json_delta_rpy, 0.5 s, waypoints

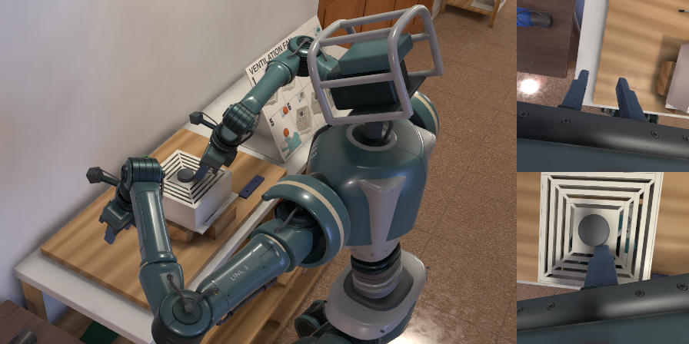R 422 64 162, 42 14 -90, 38 -92 3, 0. L 389 374 224, 37 1 -93, 6 -100 1, 40. Base. Camera -382 1054 1220, 42 -65 -63, -81 -58 6

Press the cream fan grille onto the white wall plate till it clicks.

{"right": {"position": {"x": -3.2, "y": -1.2, "z": 2.0}, "grip": 0.51}, "left": {"position": {"x": -0.1, "y": 0.0, "z": -0.1}}, "base": {"forward": -0.2, "left": 0.1, "turn_left": 0.0}}
